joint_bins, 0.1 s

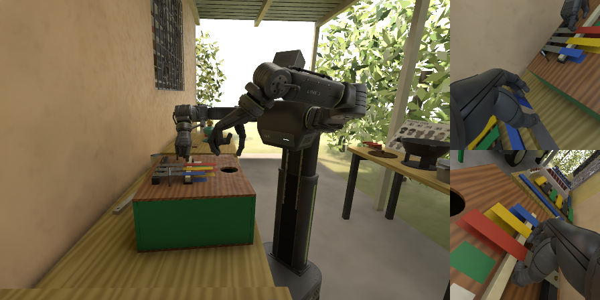R joints 88 39 -82 88 93 -62 -7, 582 -96 1057, -4 -2 -100, 56 82 -4, 24, tips 13 14 90, 13 65 92, 5 36 62, -8 34 56, -18 33 50. L joints 110 37 -103 57 123 -67 -33, 656 227 1174, 0 0 -100, -65 76 0, 41, tips 13 -12 104, 20 -66 105, 6 -65 105, -8 -34 55, -18 -32 50. Torso joints 757. Base. Camera 1019 630 1318, -64 -73 -25, -76 65 2

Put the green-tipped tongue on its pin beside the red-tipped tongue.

126 143 129 145 127 128 130 78 128 128 128 128 128 128 128 128 128 128 128 128 128 128 128 128 128 128 128 128 128 128 129 128 128 128 128 128 128 128 128 128 128 128 128 128 128 128 128 128 128 128
